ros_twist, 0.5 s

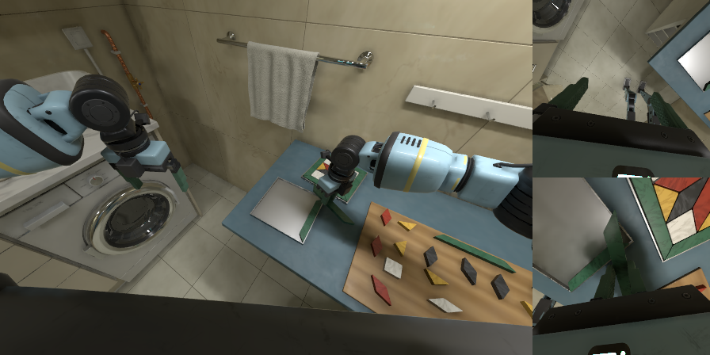R 534 -186 846, 0 0 -100, 56 -83 0, 23. L 432 286 1011, 0 0 -100, 0 -100 0, 110. Base. Camera 171 5 1354, 66 4 -75, 7 -100 0

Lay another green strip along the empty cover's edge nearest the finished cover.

right_twist: {linear: {x: 0.112, y: 0.141, z: -0.004}, angular: {x: -0.02, y: -0.01, z: 0.66}}
right_gripper: {position: 0.014}
left_twist: {linear: {x: 0.000, y: 0.000, z: 0.000}, angular: {x: 0.00, y: 0.00, z: 0.00}}
left_gripper: {position: 0.110}
cmd_vel: {linear: {x: 0.000, y: 0.000}, angular: {z: 0.000}}
